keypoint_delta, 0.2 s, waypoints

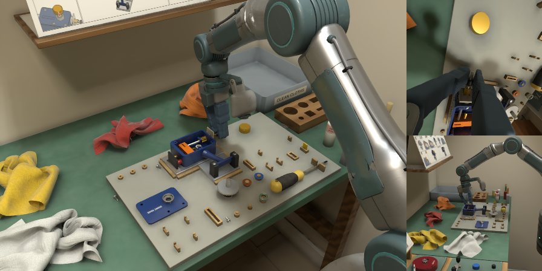R 57 642 859, 13 97 -18, 56 -22 -80, 11. Base. Camera 695, 0 60 80, 100 0 0

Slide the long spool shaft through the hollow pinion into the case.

R501500500495502504500500495 B500500500
